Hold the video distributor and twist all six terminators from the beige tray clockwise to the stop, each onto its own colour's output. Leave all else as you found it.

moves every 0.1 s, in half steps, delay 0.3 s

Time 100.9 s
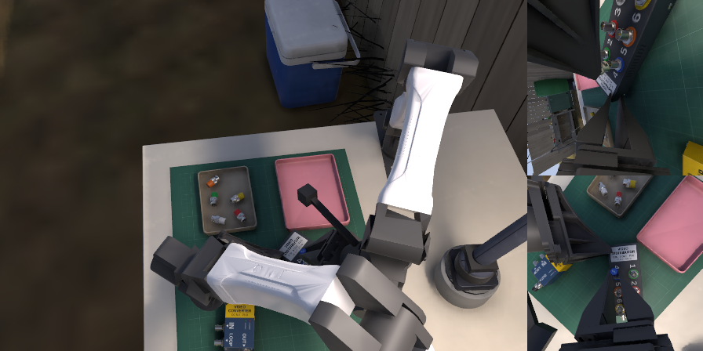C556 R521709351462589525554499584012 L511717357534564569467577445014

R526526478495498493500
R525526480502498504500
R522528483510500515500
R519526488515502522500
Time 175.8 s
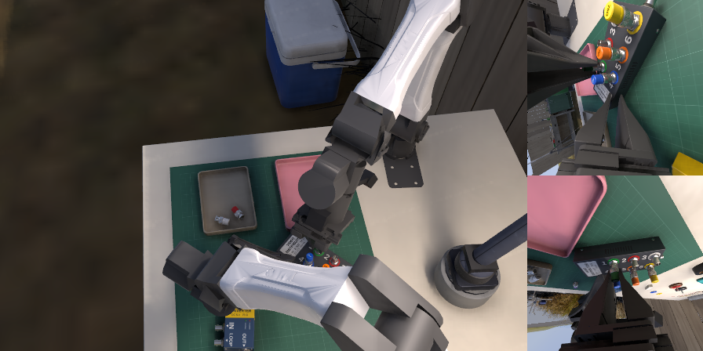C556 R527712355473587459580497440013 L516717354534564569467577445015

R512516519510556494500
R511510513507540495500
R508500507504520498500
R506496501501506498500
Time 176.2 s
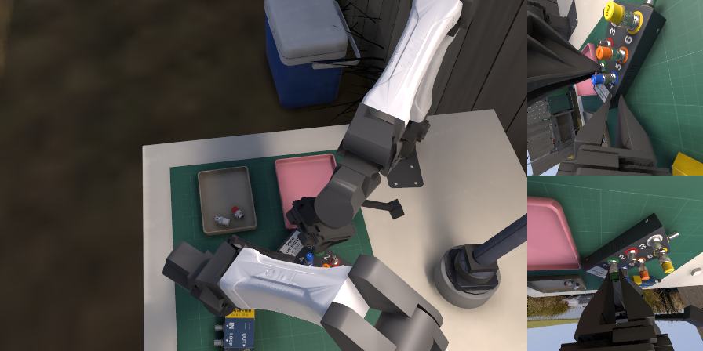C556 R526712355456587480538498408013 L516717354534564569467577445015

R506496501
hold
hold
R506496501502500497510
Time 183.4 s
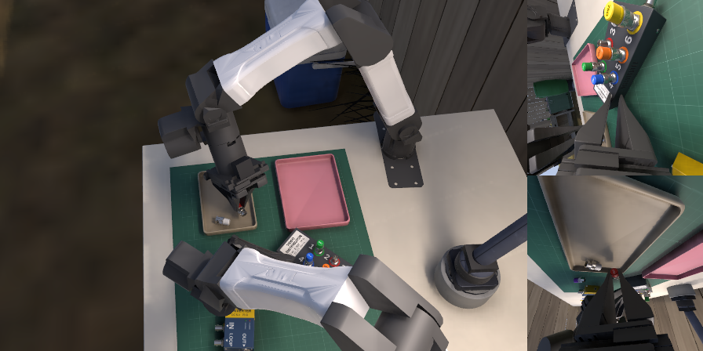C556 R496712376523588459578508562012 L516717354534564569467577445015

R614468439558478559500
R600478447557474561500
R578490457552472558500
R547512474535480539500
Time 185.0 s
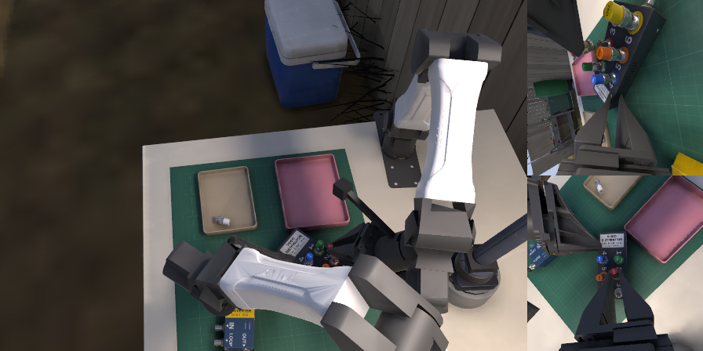C556 R531706353453586522548503588012 L516717354534564569467577445015

R514520492496500495500
R520522486494502490500
R524524482
R525526480495500493500
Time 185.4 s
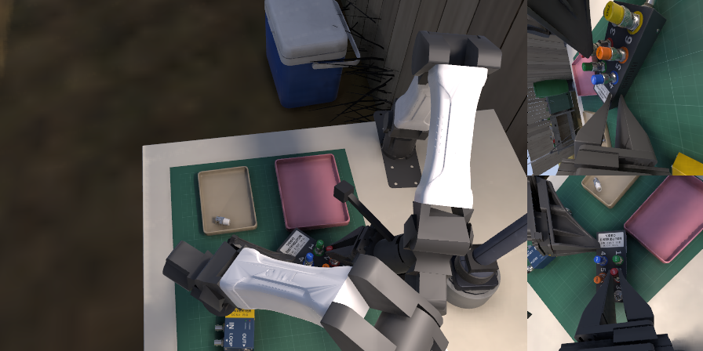C556 R532709353453585522548504588012 L516717354534564569467577445015

R523528481500500504500
R520530486507502516500
R515528490512502523500
R510526494514504524500
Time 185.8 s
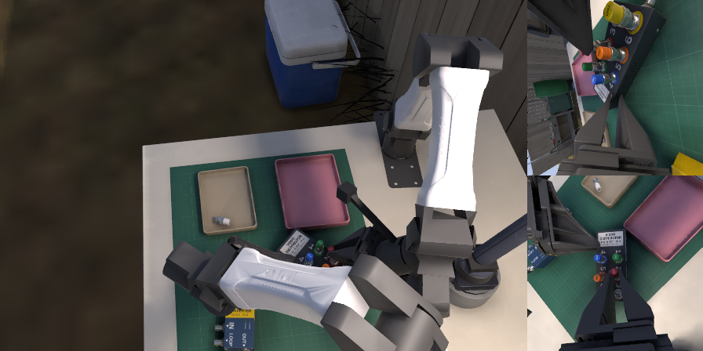C556 R533709352452585522548504587012 L516717354534564569467577445015

R504520498509504517500
R497514501503504506500
R498512499500502500500
R500512500
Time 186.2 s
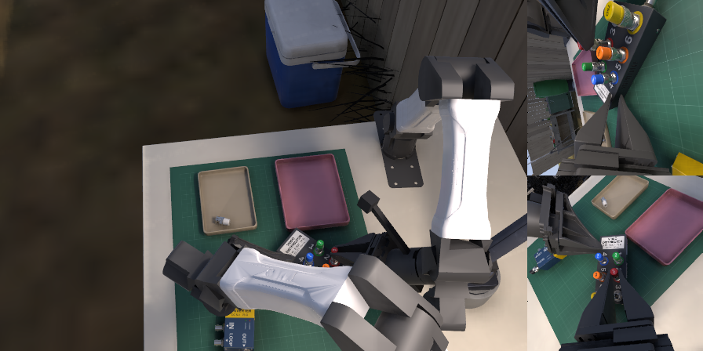C556 R534708352436571531547503588012 L516717354534564569467577445015

hold
hold
R498512499498504499511
hold
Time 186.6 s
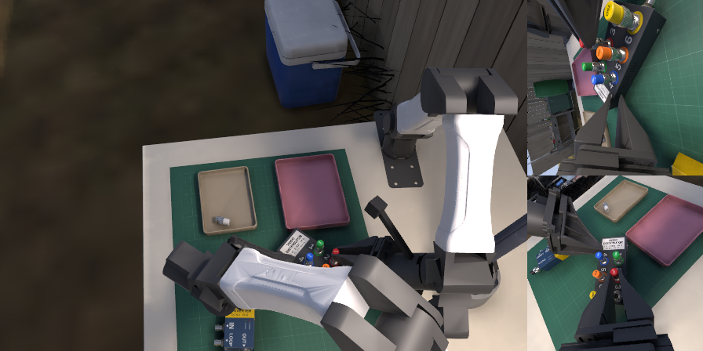C556 R533708352433567533546503589012 L516717354534564569467577445015

hold
hold
R500500500493504496500
R500486500489510496500
R501476498473524491500
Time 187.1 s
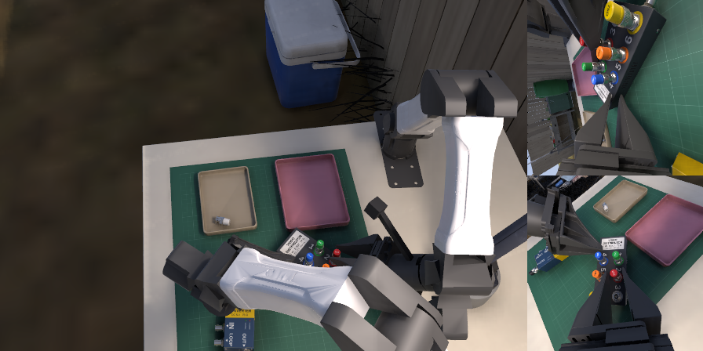C556 R533709352433567533547503588023 L516717354534564569467577445015

R503474495454542483500
R505476496440554477500
R505480496435560476500
R505484496435560476500
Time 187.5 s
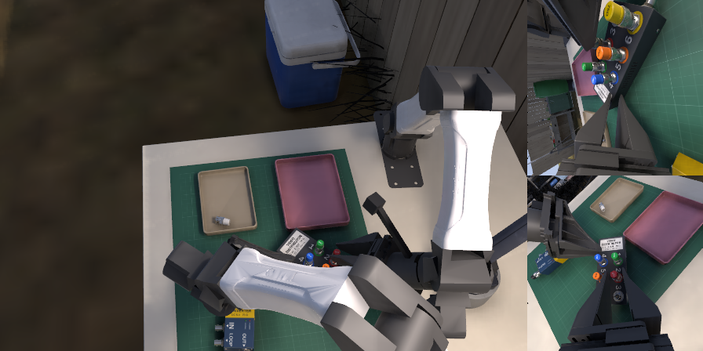C556 R533707353438571533553507584023 L516717354534564569467577445015

R502488492433560475500
R502488492430558473500
R501488494431556472500
R501488494431554472500
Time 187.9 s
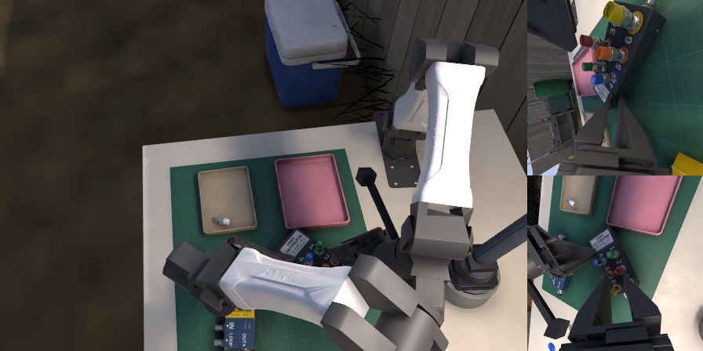C556 R534704352464592516586526544023 L516717354534564569467577445015

R500492493429552471500
R500506496436544475500
R498528496446536478500
R499542497462522485500
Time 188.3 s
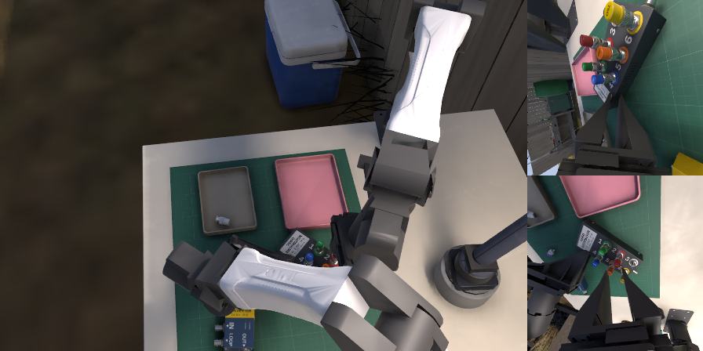C556 R534702351481597484598519501023 L516717354534564569467577445015

R498544499481512493500
R498532499
hold
hold
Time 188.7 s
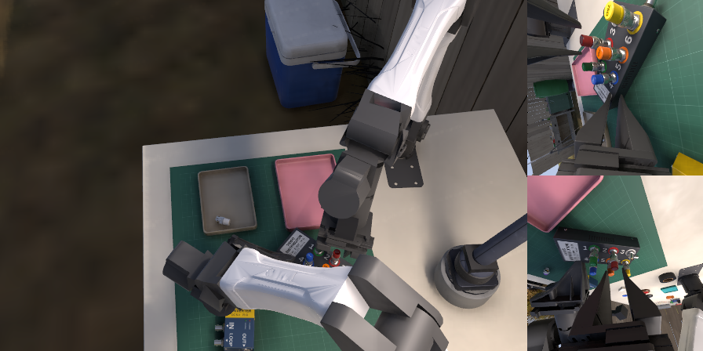C556 R534706350487588454596499473023 L516717354534564569467577445015

hold
R501504503501500498487
hold
hold
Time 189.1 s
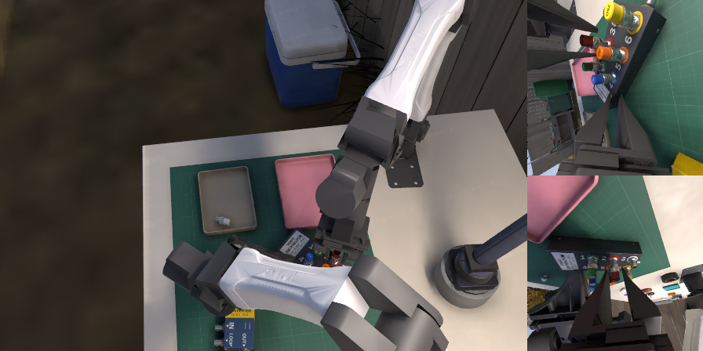C556 R534710349487586451596499471023 L516717354534564569467577445015

hold
R501506503501500498497
R501506503501500498506
R501504503501496498500
R502504501501466498500
R503504499500434500500
R504504500500416500500
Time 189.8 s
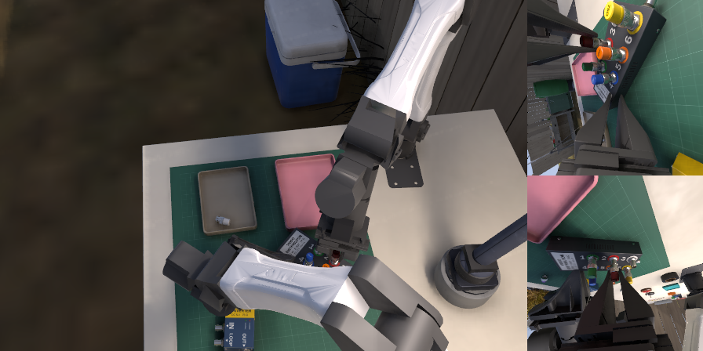C556 R534710349487586451596498471013 L516717354534564569467577445015

R503504502498410499500
R505504503498410499500
R504506505500412500500
R502512508502410501500
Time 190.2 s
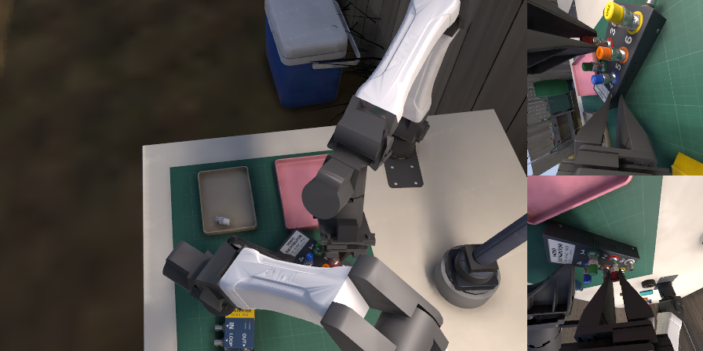C556 R534710349505586449600498508013 L516717354534564569467577445015

R501516510503420499500
R500518512503462499500
R497520512506502501500
R496520511509526501500
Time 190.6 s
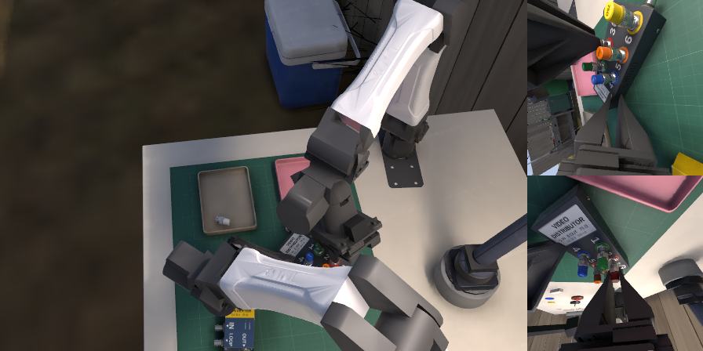C556 R535711350537585464571499571013 L516717354534564569467577445015

R496518511509534501500
R497518510509536501500
R496518511509538501500
R495520513509542501500
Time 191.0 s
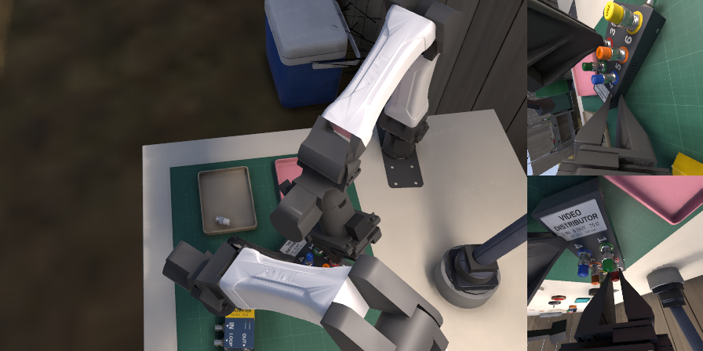C556 R536711350538585463571499570013 L516717354534564569467577445015

R496520514511550502500
R497522517513566501500
R497522517514582499500
R498524520514590499500
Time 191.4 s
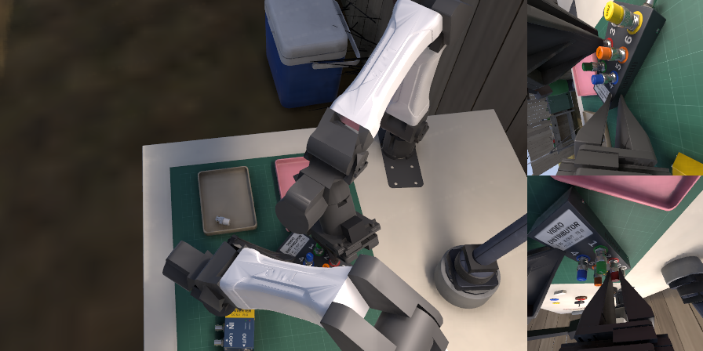C556 R536711349529585456585498552013 L516717354534564569467577445015

R500524521514592499500
R500524523514592499500
R502524524515592497500
R505524524515592497500
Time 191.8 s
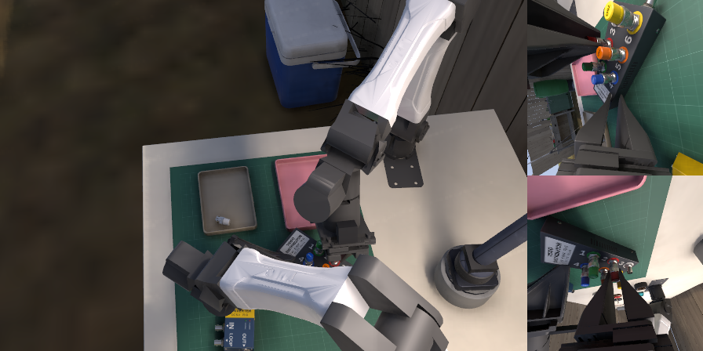C556 R534711349501586449600497496013 L516717354534564569467577445015

R505522524515590497500
R508522523514582496500
R509520521512570495500
R509518521510560494500
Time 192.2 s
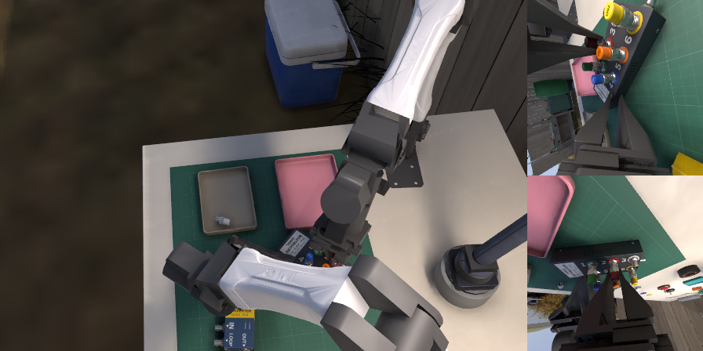C556 R533712349475587458583497444013 L516717354534564569467577445015

R508516518510550494500
R506506513506530497500
R504498505503514499500
R503496502
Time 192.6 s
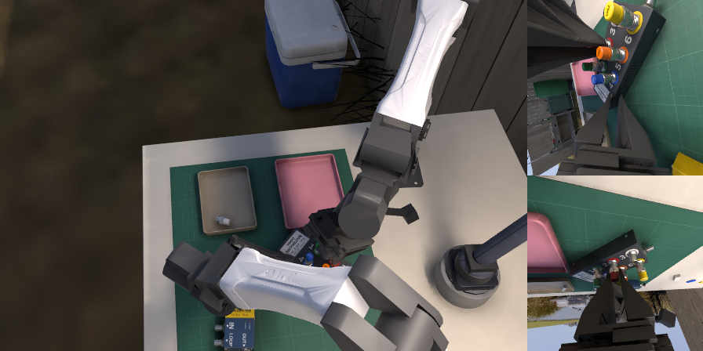C556 R533712350458587476547498412013 L516717354534564569467577445015

hold
hold
R503496502500500500510
hold
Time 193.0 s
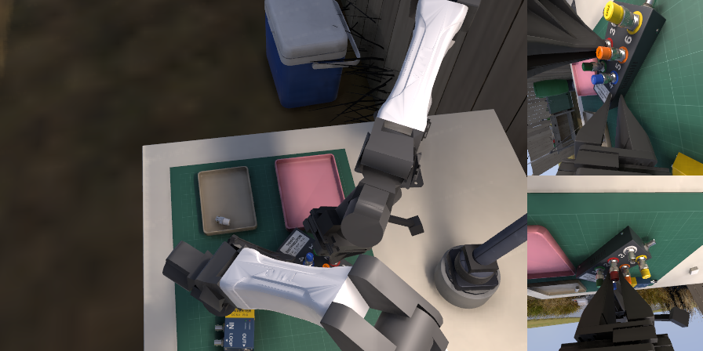C556 R532712350455587482534499406013 L516717354534564569467577445015

hold
hold
R503494502
R503476502
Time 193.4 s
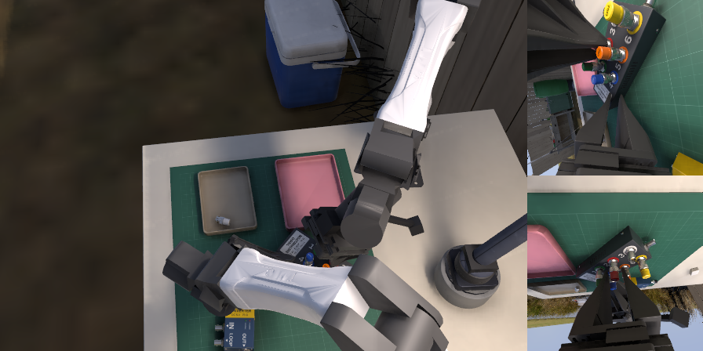C556 R532711350455587482534499406023 L516717354534564569467577445015

R495456504500502500500
R456450521495510504500
R412462539494518510500
R381486558495524513500
R372506558494524515500
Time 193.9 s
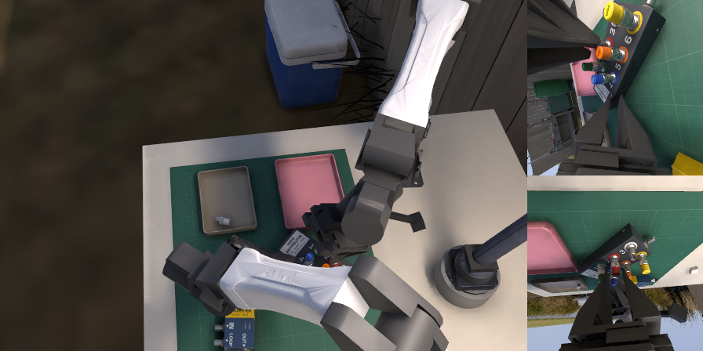C556 R532708351455588483534500406023 L516717354534564569467577445015

R369518558495522516500
R373528560499522513500
R383538559502520513500
R397542554503520511500
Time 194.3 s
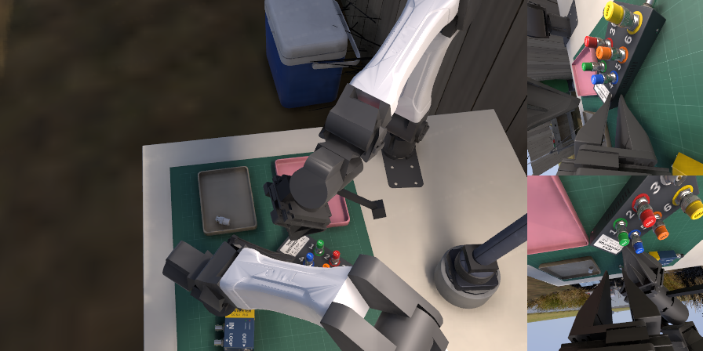C556 R511704360446583487520498402023 L516717354534564569467577445015

R428538537502516508500
R459532523501510505500
R480520511501506503500
hold
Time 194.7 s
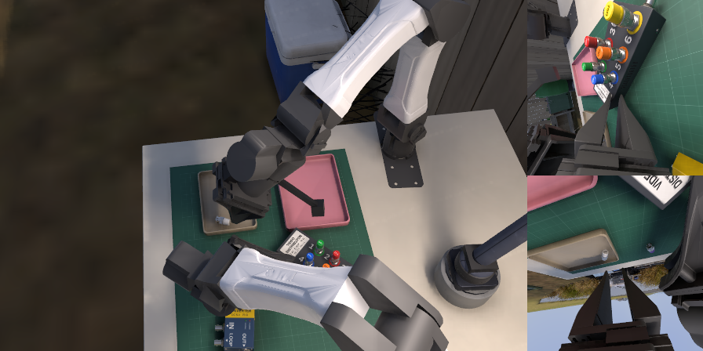C556 R487710371437577495506499400023 L516717354534564569467577445015

hold
hold
R505512503
R511520502
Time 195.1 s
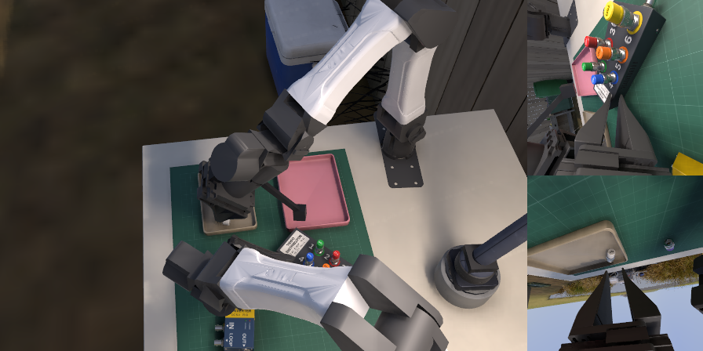C556 R482714374435576499501499400023 L516717354534564569467577445015

R511530504
R509530501
R505528499
R503522499
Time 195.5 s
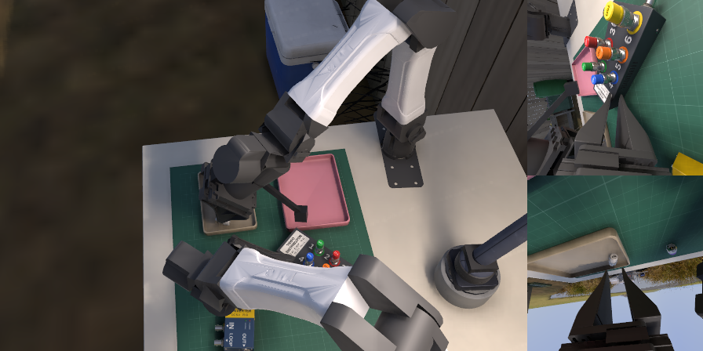C556 R484717374435576499500499400023 L516717354534564569467577445015

R500514500
hold
hold
hold
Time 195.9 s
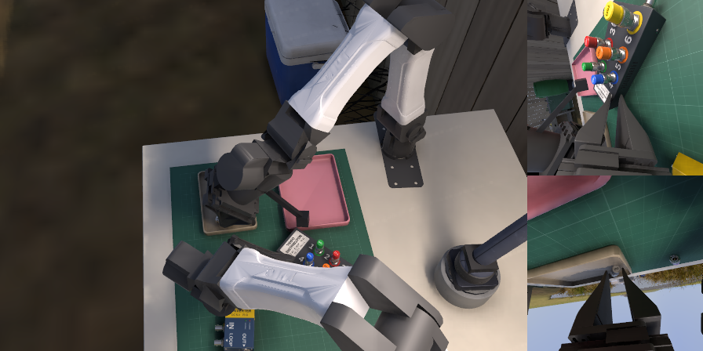C556 R484721374435576499500499400023 L516717354534564569467577445015

R502506501500500500486
hold
hold
hold
hold
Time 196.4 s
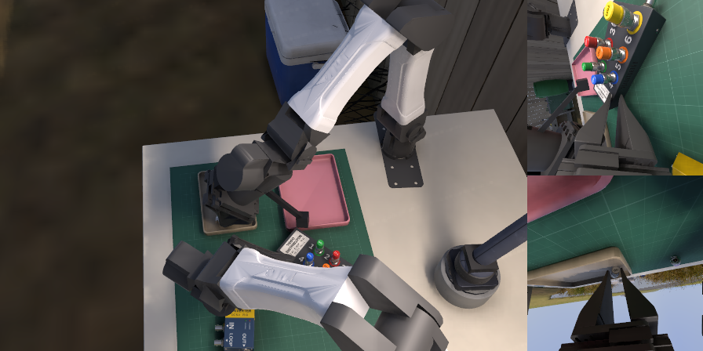C556 R484721374434576499500499400013 L516717354534564569467577445015

R503504499501500498490
hold
hold
hold
hold
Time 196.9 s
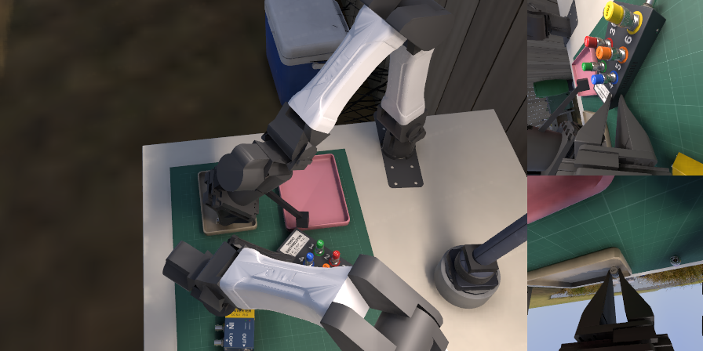C556 R484721374434576499500499400012 L516717354534564569467577445015

R506482497503498499500
R517458491506492497500
R549436475519472495500
R581426457535450492500
R599432444547430490500
R597448448552422491500
R596462454556418491500
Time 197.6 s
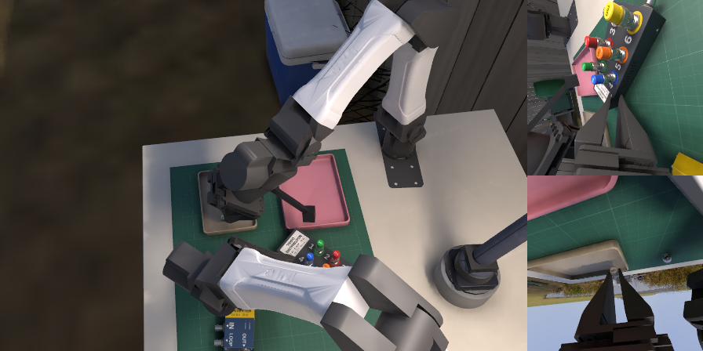C556 R491713371438578498513508401012 L516717354534564569467577445015

R589470459556418491500
R578476462555416493500
R570484467552416493500
R565488471552414493500
